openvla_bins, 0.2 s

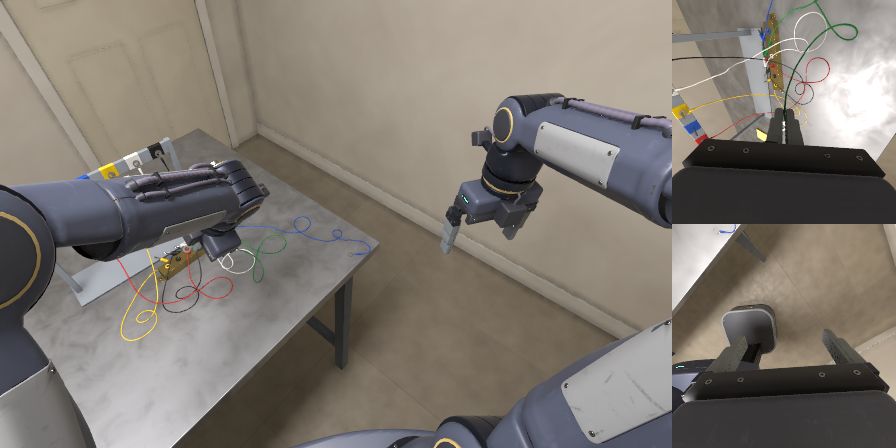R 243 25 614, 0 67 74, 97 -19 18, 110. L -259 36 679, -51 36 78, 51 86 -6, 4. Camera 1541, 0 -67 -74

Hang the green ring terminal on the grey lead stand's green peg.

128 128 128 128 128 128 255 89 125 114 119 128 178 1
